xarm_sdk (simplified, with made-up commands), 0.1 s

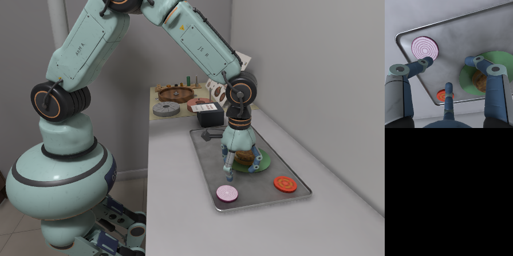R 468 -189 907, 1 1 -100, 68 74 1, 72, tips 0 -43 146, 38 22 146, -38 22 147. Base. Camera 270 -672 1325, 13 87 -47, 99 -16 -4
arm.set_servo_cartesian([467.9, -189.3, 906.9, 179.4, 0.1, 137.5])
arm.set_gripper_position(429)
arm.move_thumb(0.0, -43.4, 146.4)
arm.move_index(38.2, 21.7, 146.4)
arm.move_middle(-38.2, 22.2, 146.9)
base.move(0.0, 0.0, 0.0)

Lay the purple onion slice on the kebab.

arm.set_servo_cartesian([441.8, -222.0, 899.9, 179.8, -0.2, 139.5])
arm.set_gripper_position(437)
arm.move_thumb(0.0, -44.9, 146.6)
arm.move_index(38.3, 22.5, 146.3)
arm.move_middle(-38.3, 21.7, 146.2)
